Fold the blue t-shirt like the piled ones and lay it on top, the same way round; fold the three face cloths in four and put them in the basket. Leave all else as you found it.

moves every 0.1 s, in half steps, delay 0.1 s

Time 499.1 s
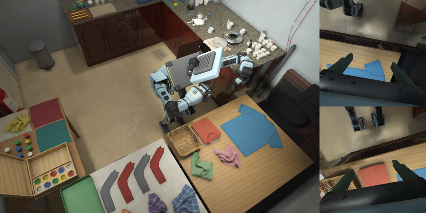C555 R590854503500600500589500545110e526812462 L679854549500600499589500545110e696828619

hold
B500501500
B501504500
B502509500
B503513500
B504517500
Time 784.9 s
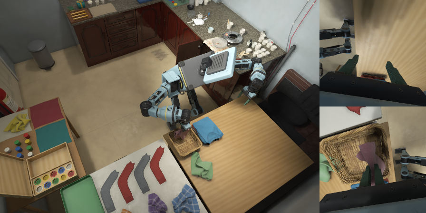C555 R550868448502600497453504588011e478828473 L685864521469594484545500411079e725829601

R495530510497500499500e486506509
R503528501500500500500e496502501
R505526490504500501500e508502493
R510526481508500504500
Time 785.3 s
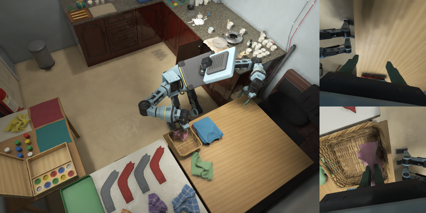C555 R549874450503600495453505588011e475830475 L685864521469594484545500411079e725829601

R514524476508500504500
R516520473508500504500
R514516474508500505500
R514514474508500505500
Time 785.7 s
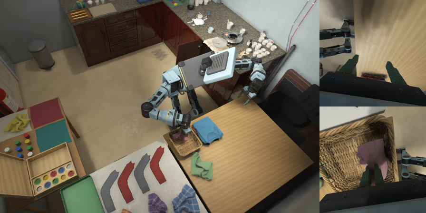C555 R552880445500600501453499588011e480831471 L685864521469594484545500411079e725829601

R515512471508500505500
R517512470510500505500
R517510470508500504500
R517508470508500504500
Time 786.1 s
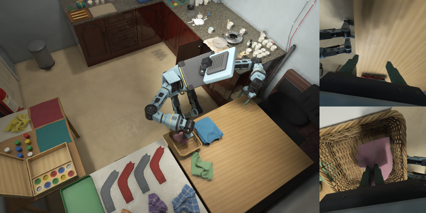C555 R555882439496600508453491588011e488831466 L685864521469594484545500411079e725829601

R515508471506500504500
R515510471505500502500
R515510471505500502500
R516508473505500502500e535498485
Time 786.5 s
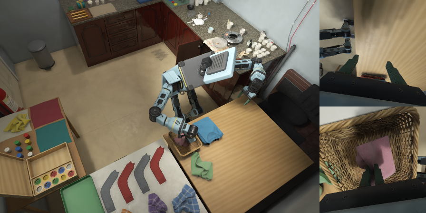C555 R559884432493599513453485587011e495832463 L685864521469594485545500411079e725829601

R515508477505500502500e530492489
R512508481e524496491
R510508481503500501500e524502491
R507510485e519506493
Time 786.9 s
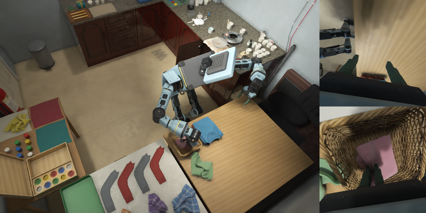C555 R562886427492598516453482587010e502831460 L685864521469594484545500411079e725829601

R506508487501500502500
R505506492501500502500
R504504494503500501500
R502502495
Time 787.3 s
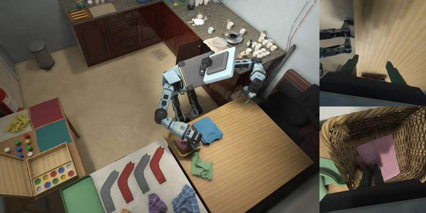C555 R563888424490598518454480586010e506832459 L685864521469594485545500411079e725829601

hold
hold
hold
R496502501
R492504501500498500500
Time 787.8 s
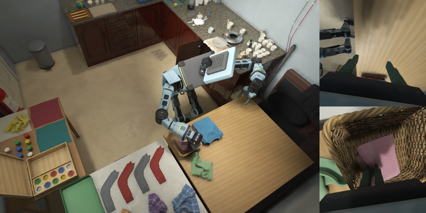C555 R564888424490598518454479586010e507833459 L685864521469594484545500411079e725829601

R489506500
R490506502500498500500
R490506502
R490504502
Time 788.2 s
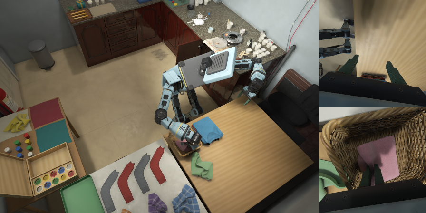C555 R562889424490598518453479586010e505833459 L685864521469594484545500411079e725829601

R494502500
hold
hold
hold
R502502495500498500513
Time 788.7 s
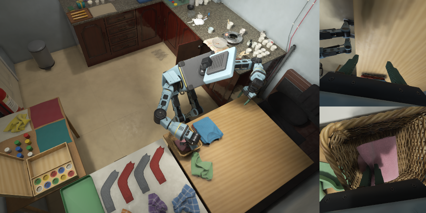C555 R560890424490598518452479585010e504833459 L685864521469594484545500411079e725829601

R507504489500498500526
R508504486
R507502489
R504500492
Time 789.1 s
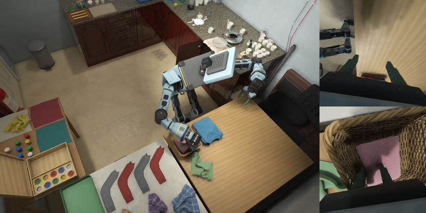C555 R561891422490598518452479585036e506834459 L685864521469594485545500411079e725829601

R501500497
hold
hold
hold
R502480499497500499503
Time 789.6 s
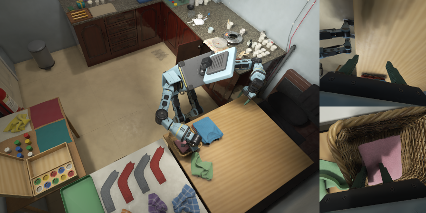C555 R562891421490598518452479585036e507834459 L685864521469594484545500411079e725829601

R501460497497502497504
R503440497492502496500
R506432498490504495500
R515426501485504493500e488466507
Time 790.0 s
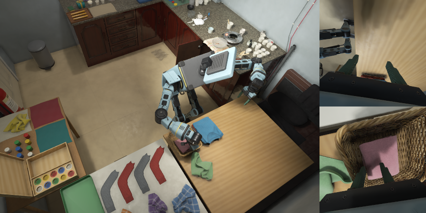C555 R562883421492599515452483586040e506831459 L685864521469594485545500411079e725829601

R525426506482506492505e491462505
R532436507484506491500
R531450508487504494500
R519472506492502496500
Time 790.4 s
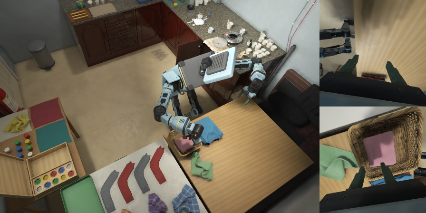C555 R567868422498600503455496589045e504824460 L685864521469594485545500411079e725829601

R507490502
hold
hold
R496502482500498500500
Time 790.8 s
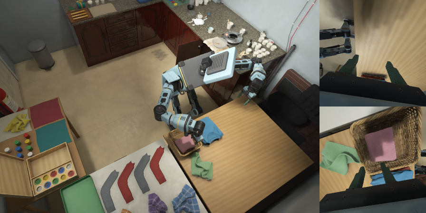C555 R570864422500600500456500590045e504823460 L685864521469594484545500411079e725829601

R493504462500494500500
R490508444502490499500
R487508436502488499500
R486508433500490500500
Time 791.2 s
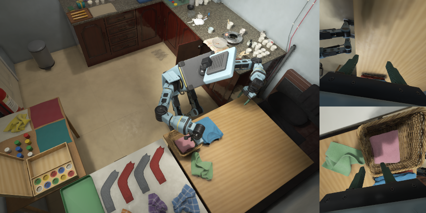C555 R568865415500600500452500588045e507823459 L685864521469594484545500411079e725829601

R489508434498490501500
R490508442498490501500
R492506454500492500500
R495504474
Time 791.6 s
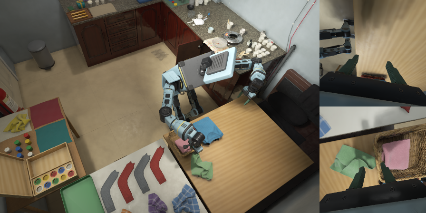C555 R566866401500600501445499584045e516824457 L685864521469594485545500411079e725829601

hold
hold
hold
R510500528501502502500e484492502
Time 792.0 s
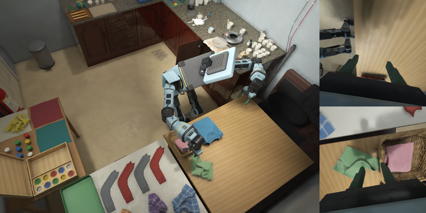C555 R565867398500600501444499583045e518824457 L685864521469594484545500411079e725829601

R519502559506506504500
R520504578508510505500
R519514580511510507500
R511530571511508507500
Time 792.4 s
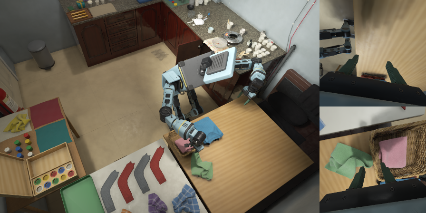C555 R568867409497600504447495585045e514824458 L685864521469594484545500411079e725829601

R502546557513506506500
R495558540513506506500
R495562527510504505500e492518501
R497540514e497510499
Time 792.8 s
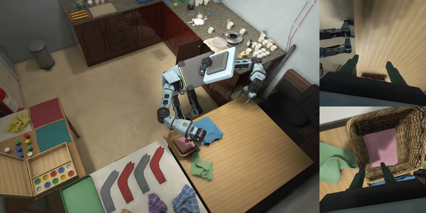C555 R569876421493599512452486587045e510828458 L685864521469594484545500411079e725829601

R499512504
hold
hold
hold
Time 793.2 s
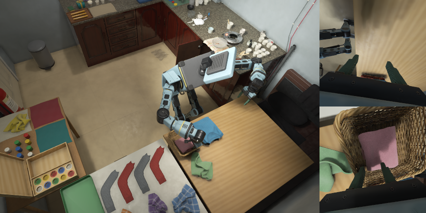C555 R569881423492599515453484587045e509830458 L685864521469594485545500411079e725829601

R500500500500500500496
R503504501
R505508502
R508510504
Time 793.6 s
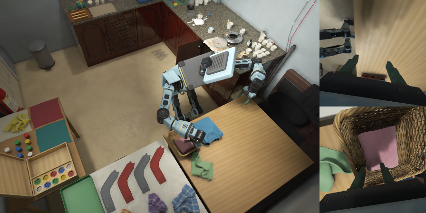C555 R569882423492599515453484587041e509830458 L685864521469594484545500411079e725829601

R505510502
R505510502501500502500
R505510502
R505512502
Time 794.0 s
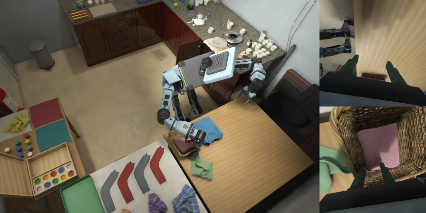C555 R570884424491599515453483587041e510831458 L685864521469594484545500411079e725829601

R503512501
R501510502
R500510500
R500512500
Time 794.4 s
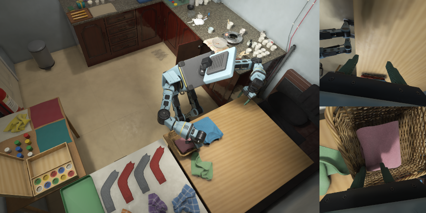C555 R571886424491599515453483587041e511832458 L685864521469594484545500411079e725829601

R500512500502500499500
R500512500
R500512500
R500512500
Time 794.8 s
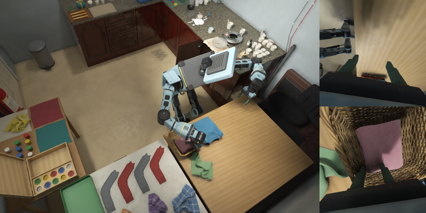C555 R571889424492598516453482586041e511833458 L685864521469594484545500411079e725829601

R500510500
R500510500
R500512500
R500512500
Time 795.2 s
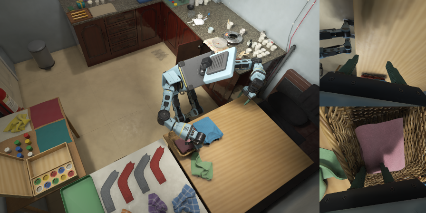C555 R571891424492598516453482587041e511834458 L685864521469594484545500411079e725829601

R500512500
R500512500
R500508500
hold
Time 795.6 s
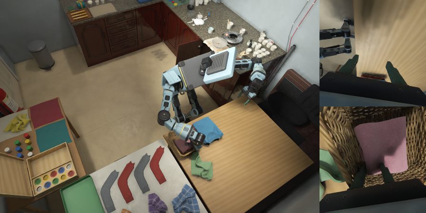C555 R571894424492598516453482586041e511836457 L685864521469594484545500411079e725829601

hold
R500502500
R500504500
hold
R500504500
hold
R500504500
R498504501500500500496
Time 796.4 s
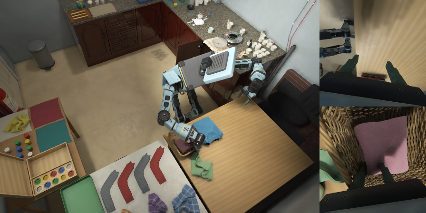C555 R571894424492598516453482586041e511836457 L685864521469594484545500411079e725829601

R499506503503500501500
R498504505505500502493
R498504505506500504500
R498504505506500504496
